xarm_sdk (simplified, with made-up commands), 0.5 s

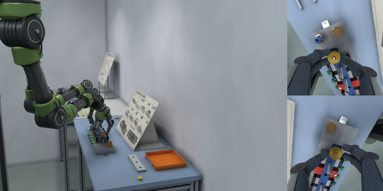R 430 187 891, -1 -1 -100, -91 -42 2, 31, tips 0 -24 145, 12 24 147, -12 24 147. L 430 406 891, -1 0 -100, 89 -45 -1, 20, tips 0 19 145, 12 -19 146, -12 -19 146. Base. Camera 168 -1431 1453, 29 94 -21, 96 -29 0
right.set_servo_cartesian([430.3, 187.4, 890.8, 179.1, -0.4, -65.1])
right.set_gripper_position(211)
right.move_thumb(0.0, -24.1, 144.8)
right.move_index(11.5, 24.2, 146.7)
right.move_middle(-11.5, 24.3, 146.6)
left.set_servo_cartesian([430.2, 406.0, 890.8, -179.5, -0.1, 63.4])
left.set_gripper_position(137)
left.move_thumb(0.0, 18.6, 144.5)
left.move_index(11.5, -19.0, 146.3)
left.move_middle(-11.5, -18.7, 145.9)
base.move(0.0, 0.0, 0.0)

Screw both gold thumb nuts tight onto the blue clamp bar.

right.set_servo_cartesian([430.7, 188.3, 891.1, 180.1, 0.0, -49.8])
right.set_gripper_position(224)
right.move_thumb(0.0, -25.9, 145.7)
right.move_index(11.5, 23.9, 146.5)
right.move_middle(-11.5, 24.2, 146.5)
left.set_servo_cartesian([429.4, 404.8, 891.7, -180.1, 0.3, 27.8])
left.set_gripper_position(37)
left.move_thumb(0.0, 9.6, 141.5)
left.move_index(11.5, -11.1, 143.3)
left.move_middle(-11.5, -12.2, 143.8)
base.move(-0.1, 0.0, 0.0)
